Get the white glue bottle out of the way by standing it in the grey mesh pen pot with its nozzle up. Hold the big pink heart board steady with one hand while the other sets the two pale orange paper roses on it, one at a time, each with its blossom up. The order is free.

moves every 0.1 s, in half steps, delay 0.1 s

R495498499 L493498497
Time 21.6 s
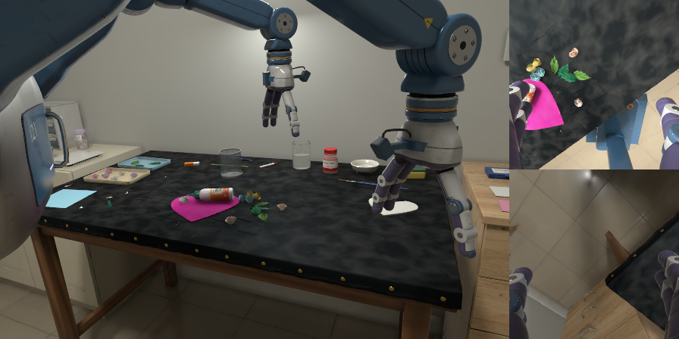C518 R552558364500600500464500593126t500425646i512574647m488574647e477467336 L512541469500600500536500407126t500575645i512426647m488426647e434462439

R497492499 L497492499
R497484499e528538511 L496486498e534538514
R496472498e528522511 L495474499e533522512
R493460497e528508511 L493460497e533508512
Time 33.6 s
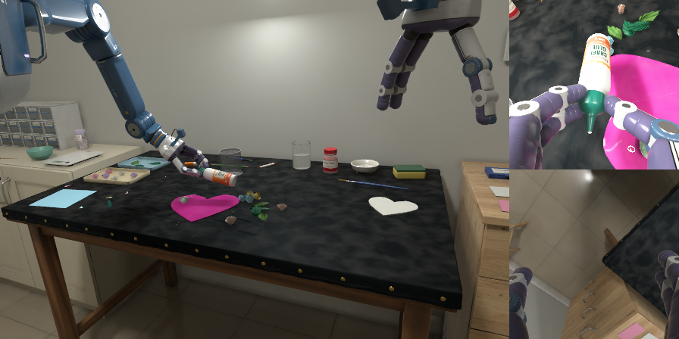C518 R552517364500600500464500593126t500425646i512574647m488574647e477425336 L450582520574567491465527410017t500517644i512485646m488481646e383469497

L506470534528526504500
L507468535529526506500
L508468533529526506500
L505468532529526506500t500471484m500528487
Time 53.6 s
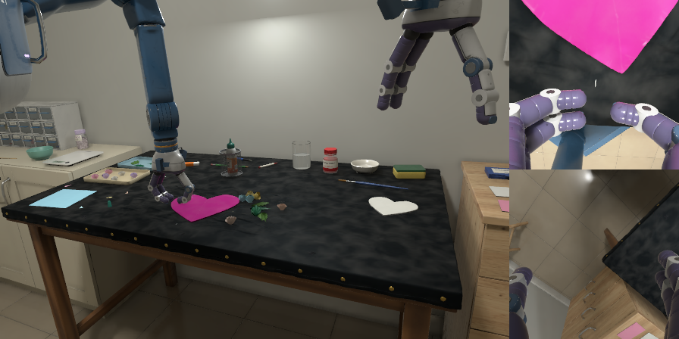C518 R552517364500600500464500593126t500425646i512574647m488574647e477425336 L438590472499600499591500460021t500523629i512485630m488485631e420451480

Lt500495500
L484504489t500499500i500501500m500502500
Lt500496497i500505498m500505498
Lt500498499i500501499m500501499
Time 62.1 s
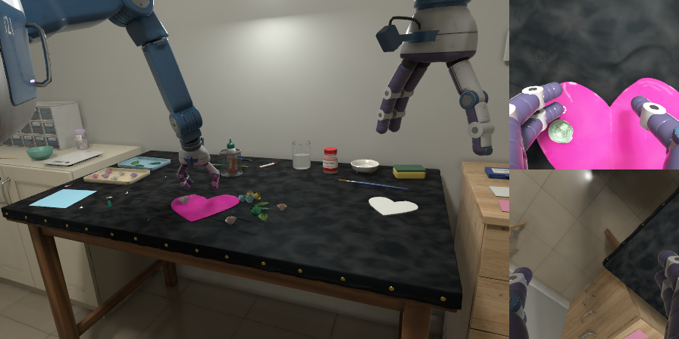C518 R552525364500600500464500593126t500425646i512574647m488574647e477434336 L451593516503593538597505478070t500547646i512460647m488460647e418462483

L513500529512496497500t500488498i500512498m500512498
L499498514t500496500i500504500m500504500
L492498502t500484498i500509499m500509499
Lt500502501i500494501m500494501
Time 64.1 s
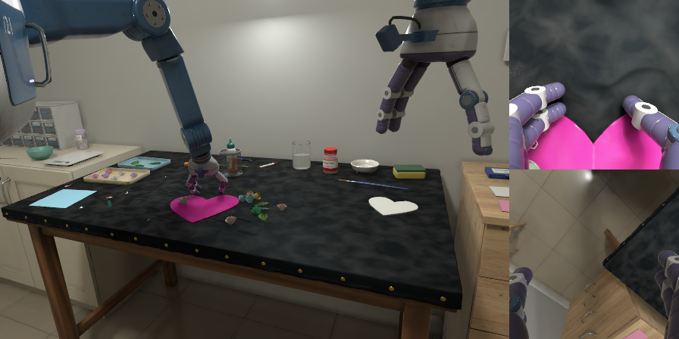C518 R552525364500600500464500593126t500425646i512574647m488574647e477434336 L454601520501588547599505488060t500539646i512462647m488463647e427471477

L456500463500470500500m500498500
L458500462500472500500
L460500461500472500500
L462500460501470502500m500497501
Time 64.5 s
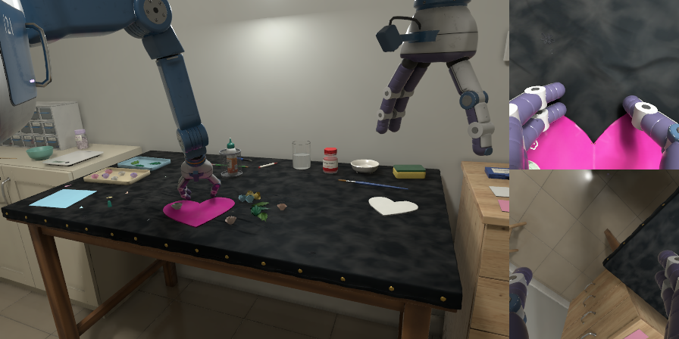C518 R552525364500600500464500593126t500425646i512574647m488574647e477434336 L448601513493588546600505507060t500539646i512462647m488463646e429470476

L465500458501470502500
L467500457500470500500
L468500456500470500500
L471500457500470500500
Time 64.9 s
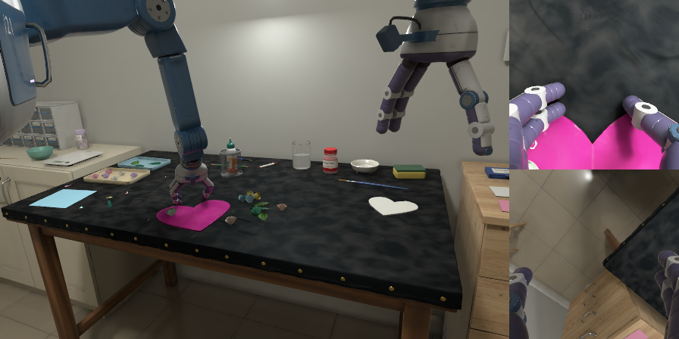C518 R552526364500600500464500593126t500425646i512574647m488574647e477434336 L443601505483588544596505527060t500539646i512462647m488462647e432469473

L475500455500472500500
L477500455500472500500
L479500454502472499500
L480500456502472499500
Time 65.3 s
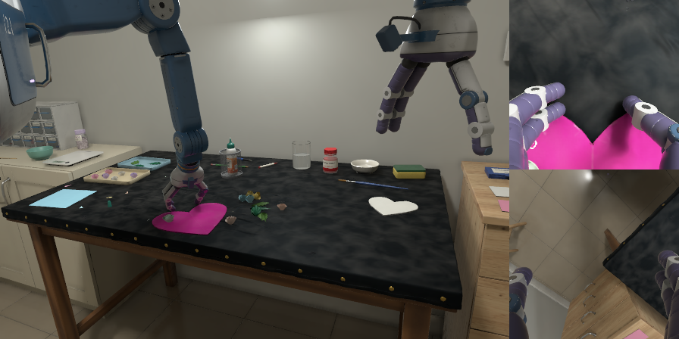C518 R552525364500600500464500593126t500425646i512574647m488574647e477434336 L439601496475588540589505545060t500539646i512462647m488462647e436468468

L484500463500476500500
L487500475500484500500
L490500487500492500500
hold
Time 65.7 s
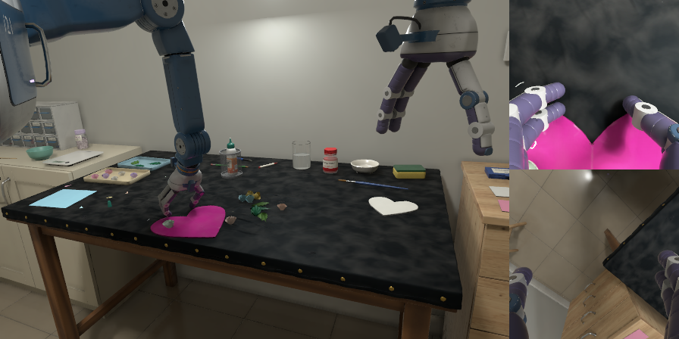C518 R552525364500600500464500593126t500425646i512574647m488574647e477434336 L437601489469588535581505559060t500539646i512462647m488462647e439468464

hold
hold
hold
R484504505500502504500 L491496501t500490500i500510500m500509500
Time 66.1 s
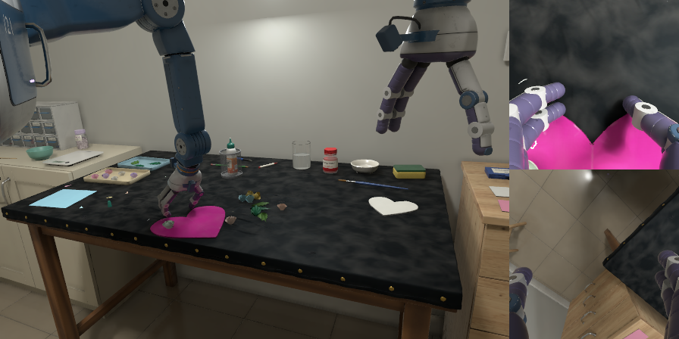C518 R552525364500600500464500593126t500425646i512574647m488574647e477434336 L437601488468588535580506560060t500539646i512462647m488462647e439468464

R473510514501506509500 L491490501t500496500i500503500m500503500
R457522529502510515500 L495478503502498499500t500485497i500512498m500512498
R442530540505514523500 L500464504501498497500t500473491i500521495m500522495
R427540549504516530500 L516458504500494496500t500496500i500504500m500504500
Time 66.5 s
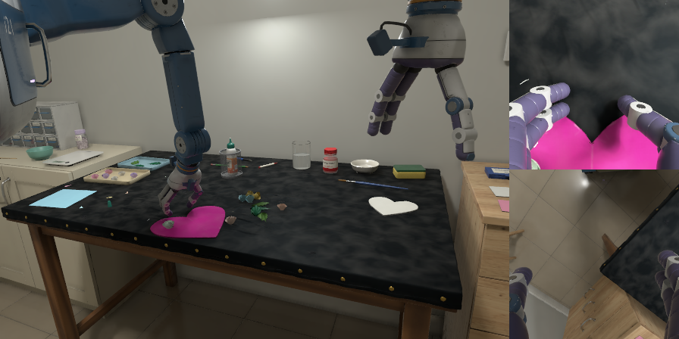C518 R548528367494600501468497595126t500425646i512574647m488574647e477436338 L437599489468588535580505560048t500532645i512468646m488467647e439467464

R420544553505518535500 L539456502498490492500t500497500i500503500m500503500
R415548557506518536500 L567460502495486489500t500512504i500493502m500494502
R416548554506518536500 L586466499494484487500m500497501
R412550556504520537500 L599470498495482484500i500497501
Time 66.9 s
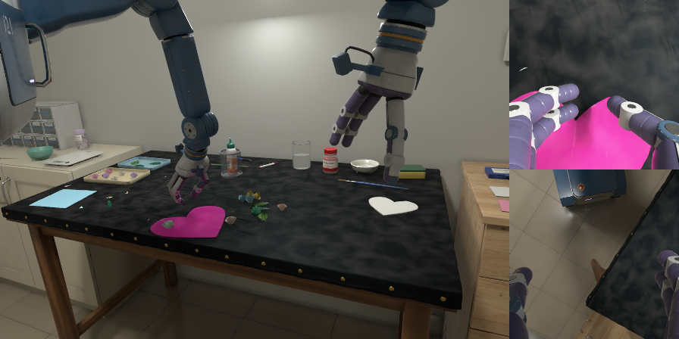C518 R533536379472596506482489598126t500425646i512574647m488574647e478442344 L446591489471591531576502565030t500523644i512476645m488476646e437459463

R416548554504520537500 L601474497492480484500
R413548553504520537500 L604474497491480482500
R413546553504520537500 L603474496489480481500
R411546554504518537500 L603474496489480481500
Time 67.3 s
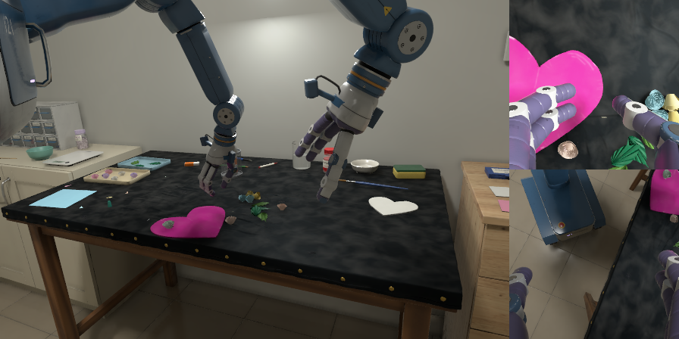C518 R517546391451586514499484599126t500425646i512574647m488574647e480452351 L469586488478595522567498575038t500528645i512473646m488473646e441458457

R410546553504518537500 L600474495487482482500
R415544552506520536500 L599472493487482482500
R415544552506520536500 L596474493486482481500
R411546554504520537500 L582480488483482484500
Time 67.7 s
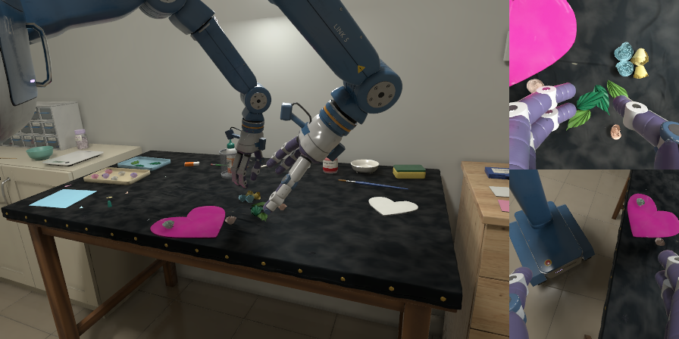C518 R501555404433571523516483597126t500425646i512574647m488574647e480463356 L491581487487598512556498583038t500528645i512473646m488473646e444463454

R413544553504520537500 L556488484484486489500
R413542553504520537500 L534494486488490491500
R415540552506520536500 L509500485491492496500
R411540554506520536500 L489506486495496499500
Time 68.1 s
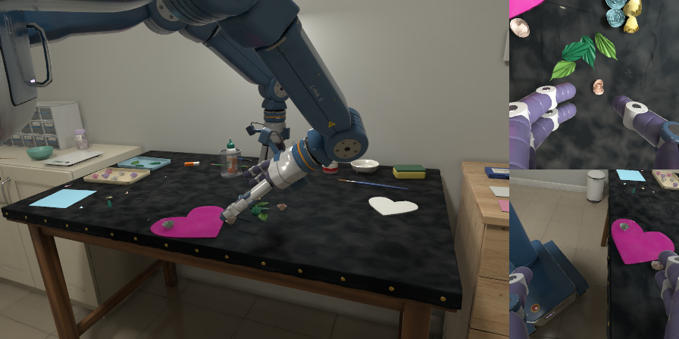C518 R485565416421551534533488594126t500425646i512574647m488574647e479477360 L508577485496600501547501588038t500528645i512473646m488473646e446471454

R414540555505522535500 L474510485
R420536549504520530500
R429530541505518527500
R445520529504514521500
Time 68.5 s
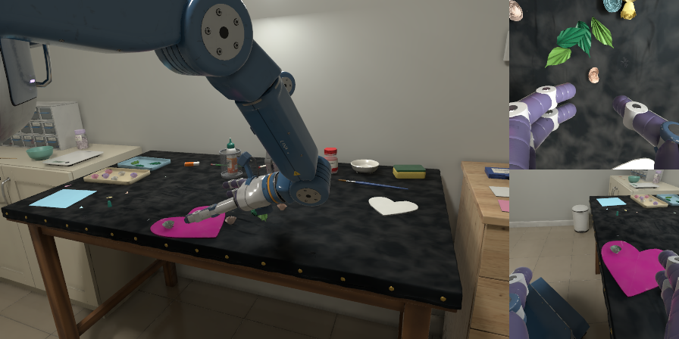C518 R469573428417531547548496588126t500425646i512574647m488574647e475492364 L512576486500600500546500589038t500528645i512473646m488473646e446472454

R459512518502510515500
R478500506
hold
R493492497
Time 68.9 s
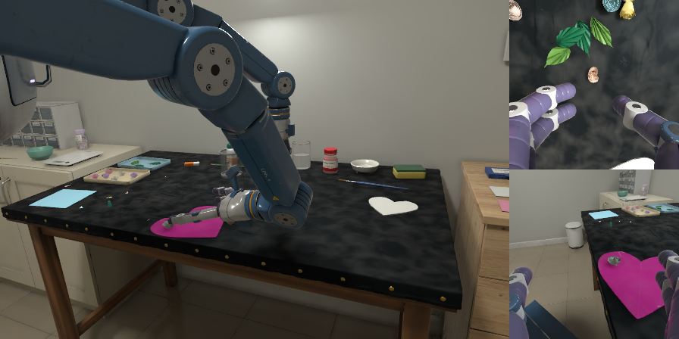C518 R462577433417521552554500584126t500425646i512574647m488574647e472500365 L512576486500600500546500589038t500528645i512473646m488473646e446472454

hold
hold
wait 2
R491490496
hold
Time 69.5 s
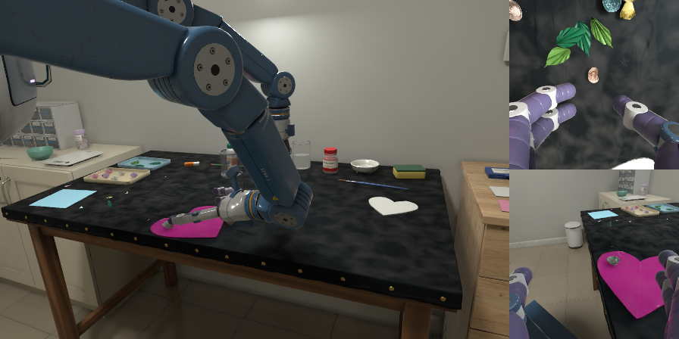C518 R462577433418521553554500584126t500425646i512574647m488574647e472500365 L512576486500600500546500589038t500528645i512473646m488473646e446472454

hold
hold
R491496496 L464520482
R491510496e496560486 L464532482e505588497
R491526496e496576486 L466548483e505604497
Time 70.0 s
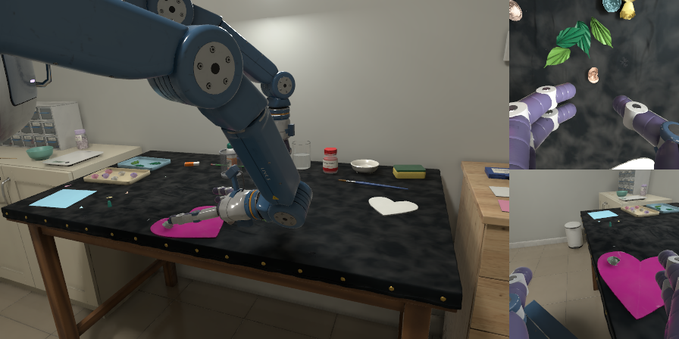C518 R462577433418521553554500584126t500425646i512574647m488574647e472500365 L512576486500600500546500589038t500528645i512473646m488473646e446473454

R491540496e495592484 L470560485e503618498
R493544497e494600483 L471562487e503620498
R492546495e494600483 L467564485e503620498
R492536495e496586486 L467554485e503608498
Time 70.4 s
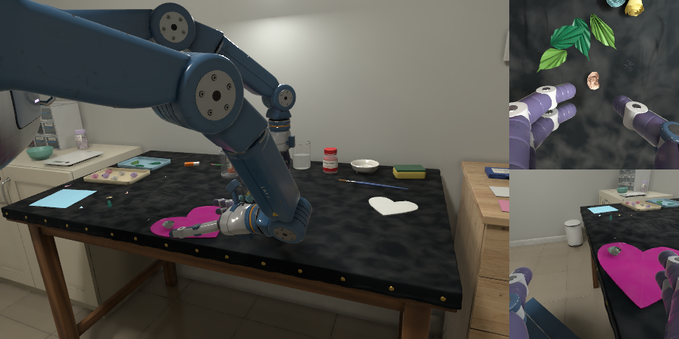C518 R462586433418521553554500584126t500425646i512574647m488574647e472509365 L512585486500600500546500589038t500528645i512473646m488473646e446482454

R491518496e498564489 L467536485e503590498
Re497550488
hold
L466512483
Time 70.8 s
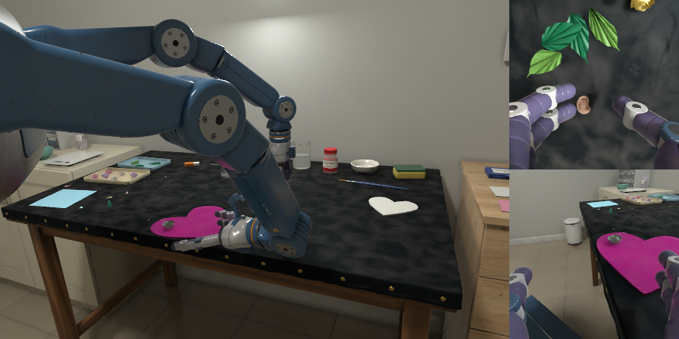C518 R462592433418521553554500584126t500425646i512574647m488574647e472514365 L512591486500600500546500589038t500528645i512473646m488473646e446488454

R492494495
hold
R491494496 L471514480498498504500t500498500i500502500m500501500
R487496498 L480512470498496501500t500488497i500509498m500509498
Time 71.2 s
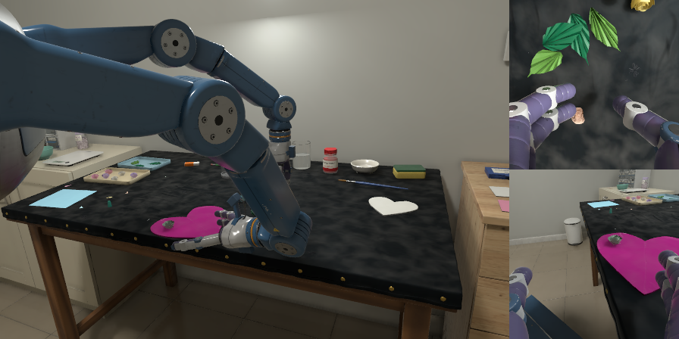C518 R462592433418521553554500584126t500425646i512574647m488574647e472515365 L512591486500600500546500589038t500528645i512473646m488473646e446488454

R483502499 L489510460500492500500t500497500i500502500m500503500
R478508499 L499512449502488499500t500486496i500511497m500512497
R474512500 L505512447501488497500t500504502i500498501m500498501
R474514500 L500512453499490498500
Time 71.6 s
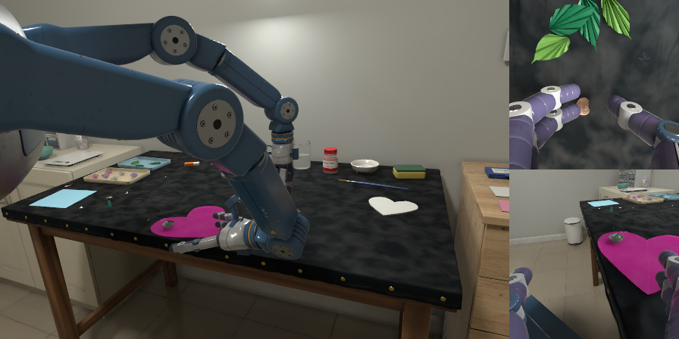C518 R460594433418521553554500584126t500425646i512574647m488574647e471516365 L515591481503600501541498591025t500521644i512478646m488479646e447487450

R478512499 L491510466500494500500
R483512499 L482510478498496501500
R486508497
R490504495
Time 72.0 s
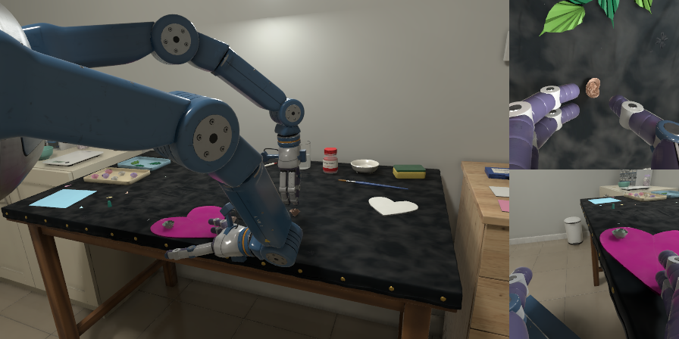C518 R457598434418521553554500584126t500425646i512574647m488574647e470521365 L519592475506600502536496593031t500525646i512477646m488477646e449487447

R492500495 L472510489499500505500
R490498495
R490496495
hold
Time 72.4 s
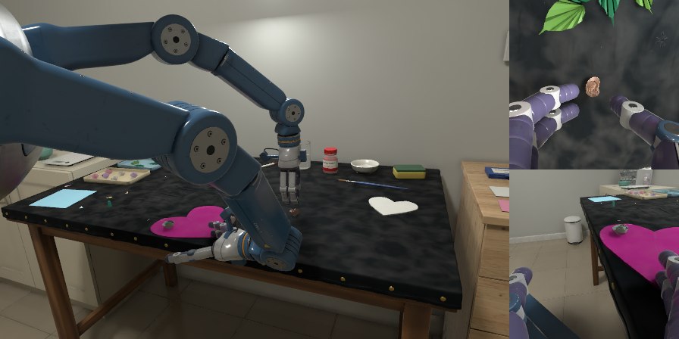C518 R457600434418521553554499584126t500425646i512574647m488574647e469523364 L519592475506600502536495593031t500525646i512476646m488477646e449487447

hold
hold
hold
L472516489498502504500t500498500i500501500m500501500
L470522490499504505500t500497499
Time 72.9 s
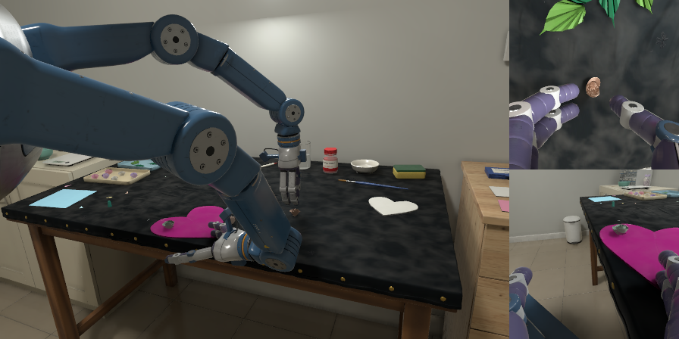C518 R457601434418521553554498584126t500425646i512574647m488574647e469523364 L519592475506600502536495593031t500525646i512476646m488477646e449487447

L470530490497504507500t500498500
Rm500501500 L470536490497506507500t500498499i500502500m500502500
L469542488t500499500i500501500m500501500
L468540487499504505500t500498500i500501500m500501500
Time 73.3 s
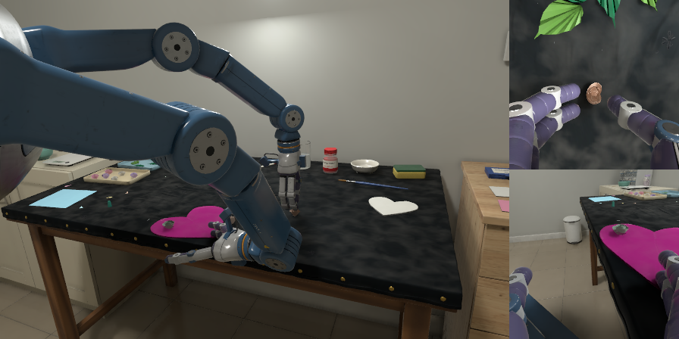C518 R457601434418521553554498584126t500425646i512574647m488574647e469523364 L519596475506600502539496592027t500522645i512478646m488478646e449491447

L467538488t500501500
Rm500501499 L467530488t500499500i500501500m500501500
L464526487t500501500i500499500m500499500
Lt500498500i500501500m500501500
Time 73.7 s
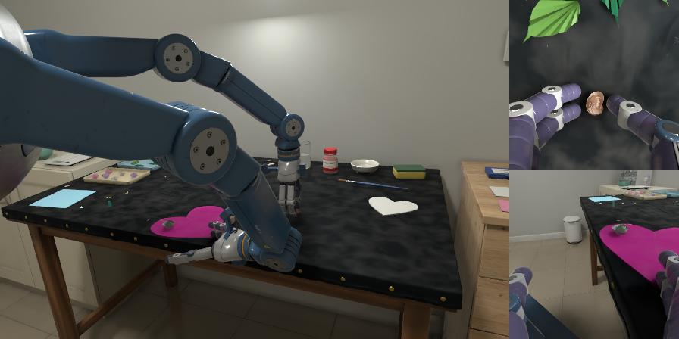C518 R457601434418521553554498584126t500425646i512574647m488574647e469523364 L519601475506600502540496591026t500522645i512479646m488479646e449496447

L467514488
hold
Rm500501500 Lt500499500i500501500m500501500
Lt500501500
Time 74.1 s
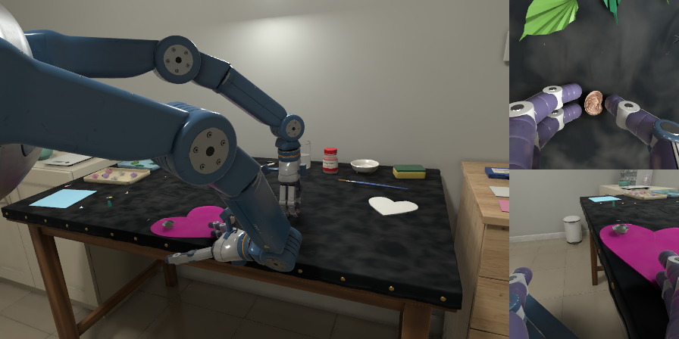C518 R457601434418521553554498584126t500425646i512574647m488574647e469524364 L519601476506600502540495591024t500520645i512479646m488480646e449497447

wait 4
L465514484
hold
hold
hold
Lt500496500i500504500m500504500
hold
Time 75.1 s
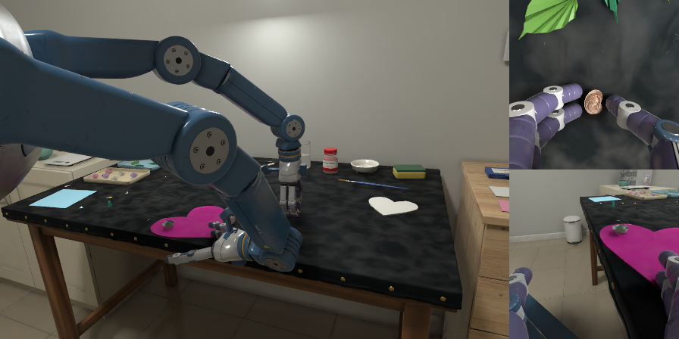C518 R457601434418521553554498584126t500425646i512574647m488574647e469523364 L520601475506600502540495591024t500521645i512480646m488480646e449497447

Lt500496500i500504500m500504500
Lt500496500i500504500m500504500
Rm500502499 Lt500499500i500501500m500501500
Lt500498500i500502500m500502500
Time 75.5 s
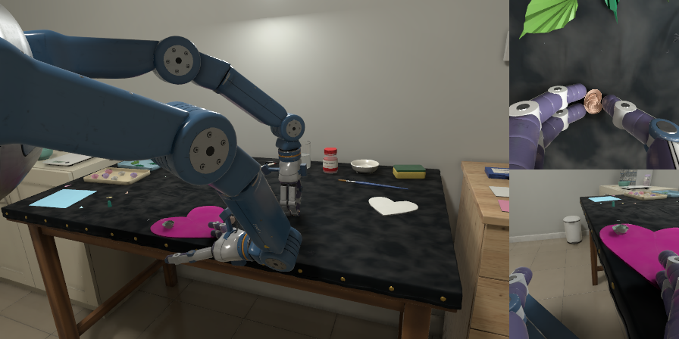C518 R457601434418521553554498584126t500425646i512574647m488574647e469523364 L520601475506600502540495591015t500516645i512484646m488484646e449497447

Li500501500m500501500
hold
L461512486m500502500
L463510485i500501500
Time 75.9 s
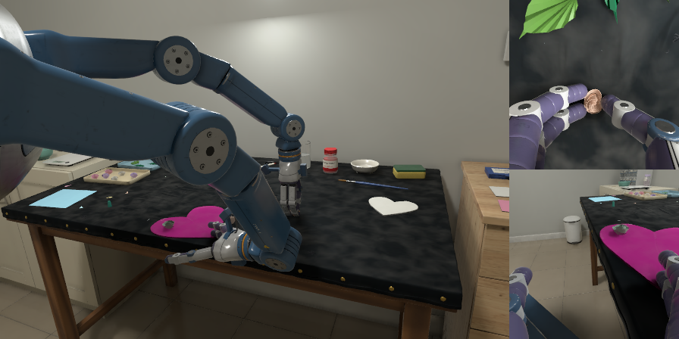C518 R457601434418521553554498584126t500425646i512574647m488574646e469523364 L520601475506600502540495591014t500516645i512485646m488485647e449497447

L464500487t500498499
L466488486
L467474488
L467468488497500507500i500502499
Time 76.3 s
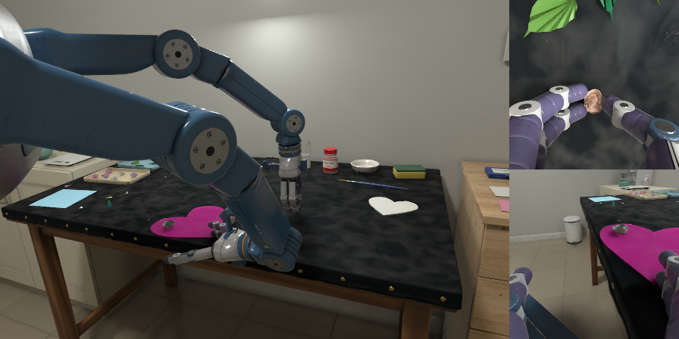C518 R457601434418521553554498584126t500425646i512574647m488574646e469523364 L520597476507600503540495591013t500516645i512485647m488485647e449494447

L469470488m500502499
Rm500501500 L468482487497500507500
L467496488i500501500
L468506489
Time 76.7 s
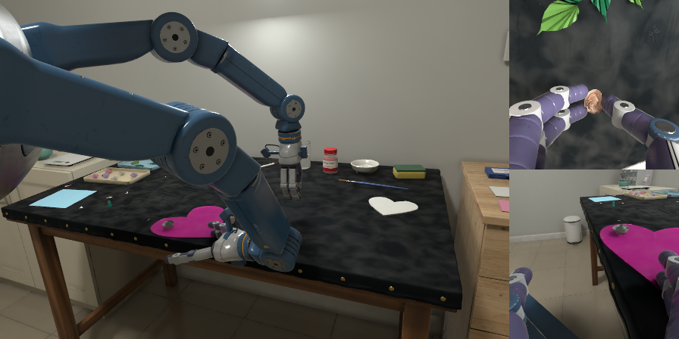C518 R457601434418521553554498584126t500425646i512574647m488574647e469524364 L520589476507600503540495591013t500516645i512486646m488486646e449486447

hold
hold
L472514489
hold
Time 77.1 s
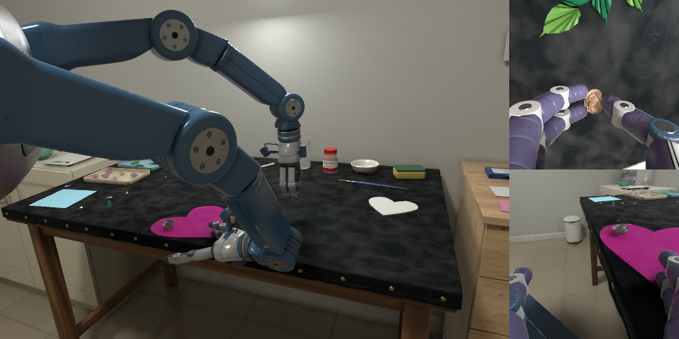C518 R457601434418521553554498584126t500425646i512574647m488574647e469523364 L520589476506600502540495591013t500516645i512485646m488486646e448485447

hold
L474512488
hold
hold
hold
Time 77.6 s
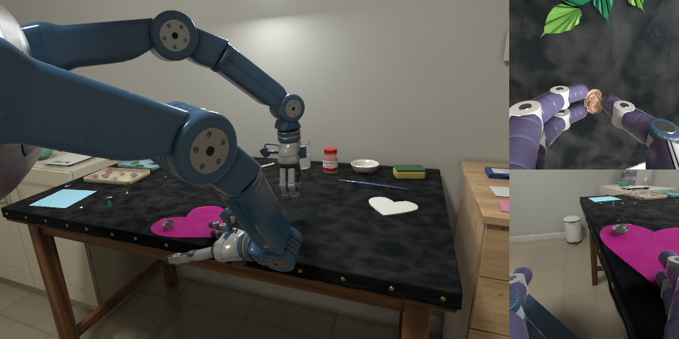C518 R457601434418521553554498584126t500425646i512574647m488574647e469523364 L519589475506600502540495591013t500516645i512485646m488486646e449485447

L467508496499496503500
L459506502500490500500
Rm500502499 L444500508500482500500
L427500512500474500500
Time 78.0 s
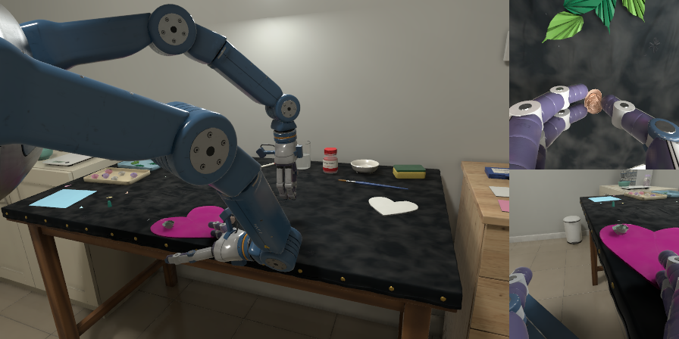C518 R457601434418521553554498584126t500425646i512574647m488574647e469523364 L516589476507600503536495593013t500516645i512485646m488486646e448482448

L412502514500468500500
L403502517500464500500
L404500519500464500500
L402502520499464503500
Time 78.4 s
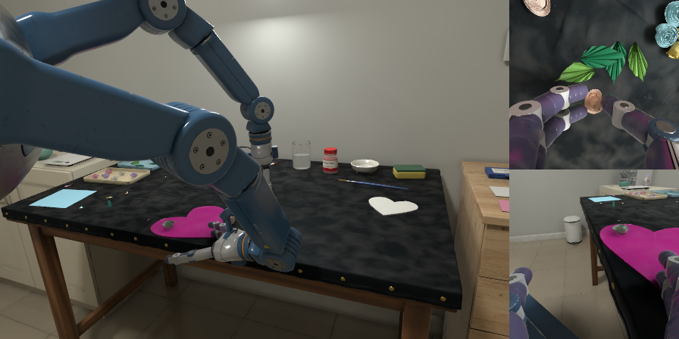C518 R457601434418521553554498584126t500425646i512574647m488574647e469524364 L499589479507600504514495599013t500516645i512485646m488486646e442470453

L400502521499462503500
L400500521501462502500
L398500520502464503500
L394500522502464503500
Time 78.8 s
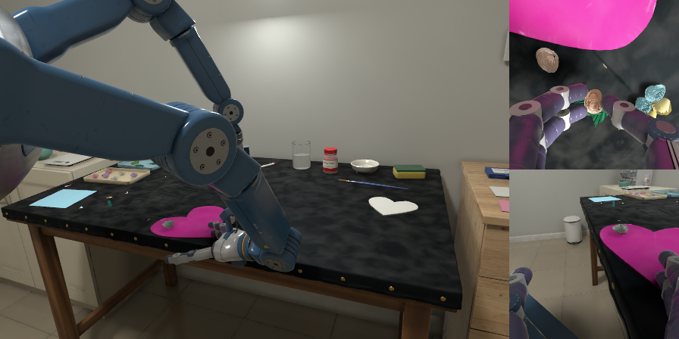C518 R457601434418521553554498584126t500425646i512574647m488574647e469524364 L479590483506600505488496599013t500516645i512485646m488486646e433462462

Rm500501499 L396502521500464504500
L401504518500464504500
L416512516502470503500
L432520511502478503500
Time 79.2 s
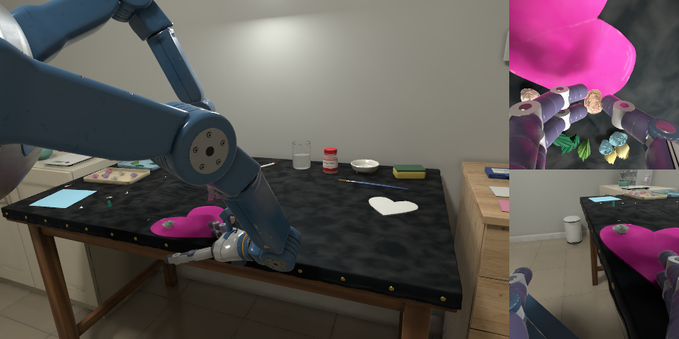C518 R457601434418521553554498584126t500425646i512574647m488574646e469524364 L461591487503600505464497593013t500516645i512485646m488486646e419460474

Rm500501500 L453528508502486503500
L472532503
L483530499
L489522497
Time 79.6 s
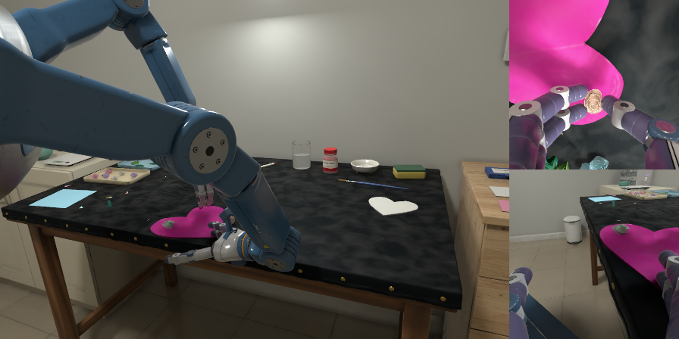C518 R457601434418521553554498584126t500425646i512574647m488574646e469523364 L454597488502600505456496590013t500516645i512485646m488486646e415464479

L486514497
hold
L486500497
Rm500501500
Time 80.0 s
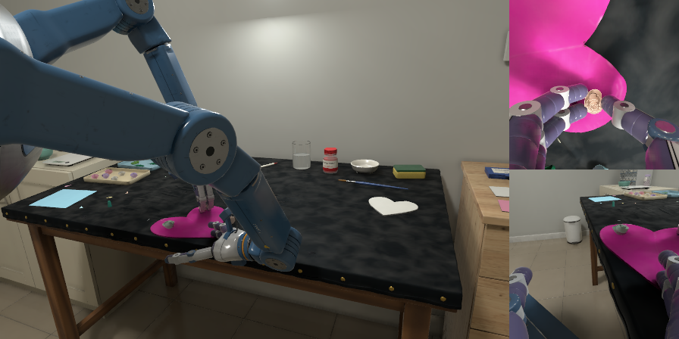C518 R457601434418521553554498584126t500425646i512574647m488574646e469524364 L454600488502600506457496590013t500516645i512485646m488486646e418466479

hold
hold
Lt500499500m500501500
Lt500499500i500501500m500501500
Lt500502500i500498500m500498500
